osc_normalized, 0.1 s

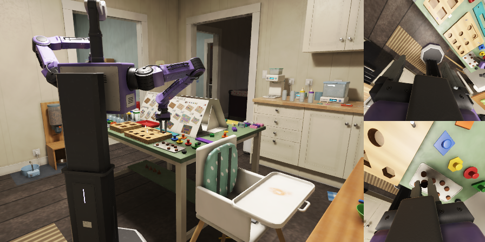R 386 -244 94, 0 -1 -100, 18 -98 1, 19. L 474 252 461, 0 0 -100, 0 -100 0, 94. Base. Camera -1061 -642 504, 96 18 -22, 18 -98 0

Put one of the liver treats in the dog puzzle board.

[0.161, 0.082, 0.000, 0.000, 0.000, 0.000, 0.66, 0.000, 0.000, 0.000, 0.000, 0.000, 0.000, -1.00, 0.000, 0.000, 0.000]
